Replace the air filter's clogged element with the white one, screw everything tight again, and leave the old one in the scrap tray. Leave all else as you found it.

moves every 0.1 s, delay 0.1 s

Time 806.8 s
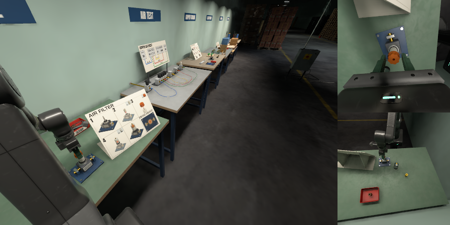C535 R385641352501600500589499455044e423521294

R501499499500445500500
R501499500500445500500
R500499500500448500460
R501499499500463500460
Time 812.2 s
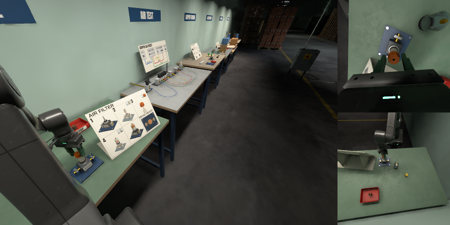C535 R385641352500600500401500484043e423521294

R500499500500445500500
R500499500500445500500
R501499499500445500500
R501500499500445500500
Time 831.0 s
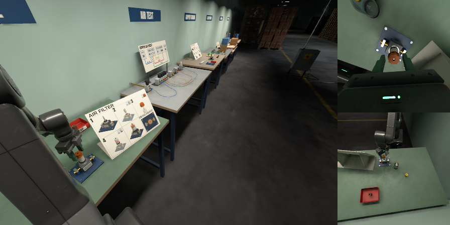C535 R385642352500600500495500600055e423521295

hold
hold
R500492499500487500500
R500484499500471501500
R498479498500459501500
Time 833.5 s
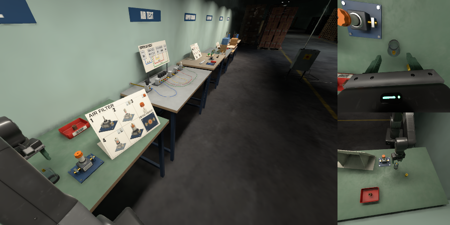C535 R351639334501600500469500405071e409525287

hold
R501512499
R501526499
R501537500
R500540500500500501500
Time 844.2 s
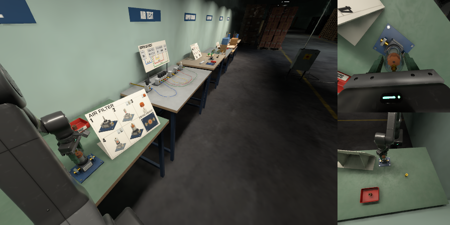C535 R384645352500600500532499405059e421523296

R501499499500444500500
R500499500500445500500
R500500499500445500500
R501500499500445500460
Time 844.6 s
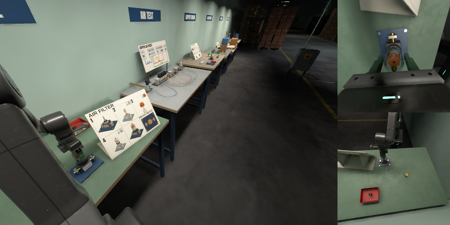C535 R384645352500600500596500470059e421523296

R501499499500446500460
R501499500500450500460
R501499499500469500500
R501500499500489500460
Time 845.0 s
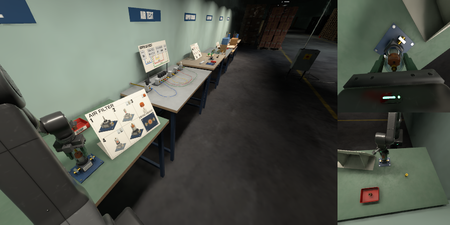C535 R385645352501600500593499536047e421523296

R500500499500498501490
R500500499500500501490
R500499499500500500490
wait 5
R500500499500523500500
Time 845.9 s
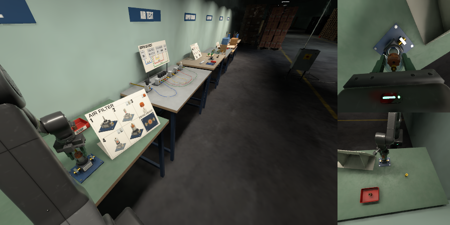C535 R385645352500600500592500538047e421523296

R500500499500545500500
R500500499500552500500
R500500499500553500500
R500500499500554500500
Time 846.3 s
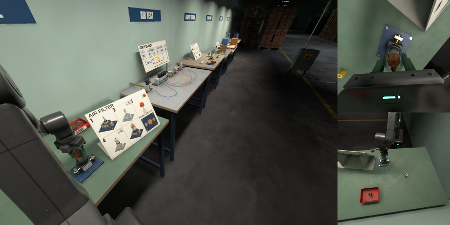C535 R385645352500600500597500478047e421523296

R500500499500554500500
R500500499500553500500
R500500499500553500500
R500500499500553500500
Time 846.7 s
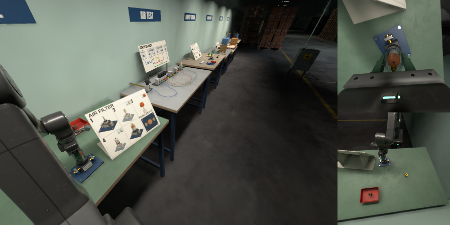C535 R385645352500600500552500414047e421523296

R500500499500553500500
R500500499500553500500
R500500499500553500500
R500500499500553500500
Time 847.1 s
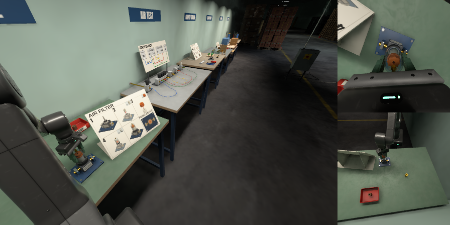C535 R385645352500600500475500403047e421523296

R500500499500553500500
R500500499500553500500
R500500499500553500500
R500500499500553500500
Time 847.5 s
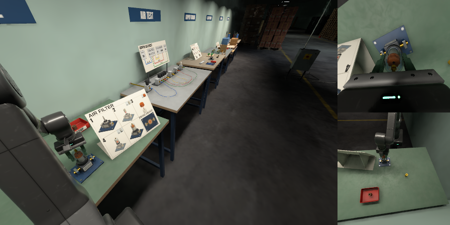C535 R385645352500600500413500451047e421523296

R500500499500553500500
R500500499500553500500
R500500499500553500500
R500500499500553500500
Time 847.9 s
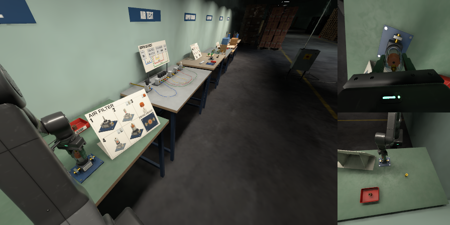C535 R385645352500600500404500528047e421523296

R500500499500553500500
R500500499500553500500
R500500499500549500514
R500500499500530500513
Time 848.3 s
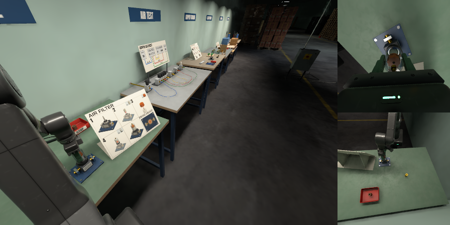C535 R385646352500600500444500583047e421523296

R500499499500511500500
hold
hold
hold
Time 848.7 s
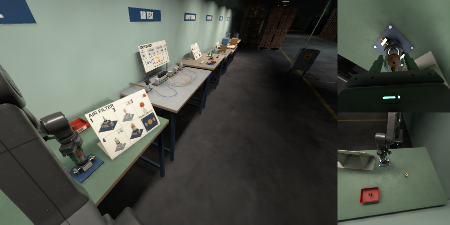C535 R384645352500600500469500595060e421523296

R501500499500496500500
R501500499500477500500
R501500499500456500500
R501499500500446500500
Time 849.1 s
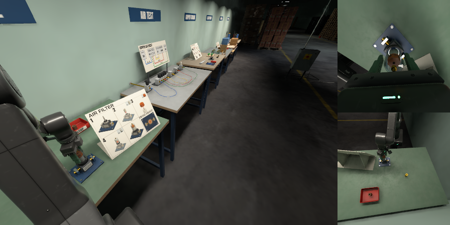C535 R385646352500600500448500585060e421523296

R501499500500445500500
R500499499500445500500
R500499499500444500500
R501499499500444500500
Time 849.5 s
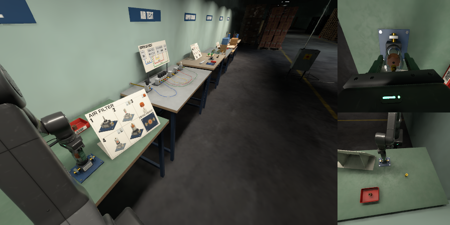C535 R385646352500600500404500529060e421523296

R501500499500445500500
R501500499500445500500
R500499499500445500500
R500499499500445500500
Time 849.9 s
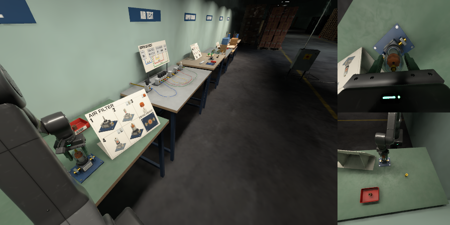C535 R385646352500600500414500448060e421523296

R501499499500445500500
R501500500500444500500
R501500500500444500500
R501499499500445500500
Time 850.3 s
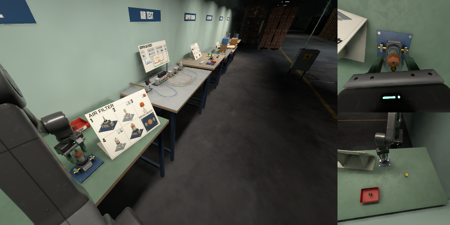C535 R384646352500600499491499400060e421523297

R501499499501445500500
R500499499501445500500
R500500499500445500500
R501500499500445500500
